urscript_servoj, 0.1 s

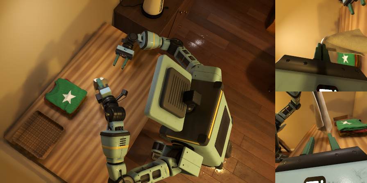R joints 98 44 -52 80 144 -67 -71, 597 -150 185, -1 99 -11, 100 1 -2, 45. L joints 150 45 -84 106 79 -41 -54, 604 82 402, 71 -64 -28, -21 19 -96, 3. Torso joints 286. Base. Camera 348 463 1412, 6 -38 -92, -92 -38 10
servoj([1.7042, 0.7736, -0.9009, 1.4034, 2.5181, -1.1625, -1.2334]) # right
rq_move(151) # right
servoj([2.6247, 0.7934, -1.4653, 1.8535, 1.3829, -0.7156, -0.9502]) # left
rq_move(249) # left
set_torso([0.286])
set_base([0.000, 0.000, 0.0000])

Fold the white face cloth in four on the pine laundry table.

servoj([1.7292, 0.6922, -0.8932, 1.3069, 2.5051, -1.2450, -1.2448]) # right
servoj([2.6236, 0.7944, -1.4652, 1.8547, 1.3800, -0.7133, -0.9482]) # left
rq_move(255) # left
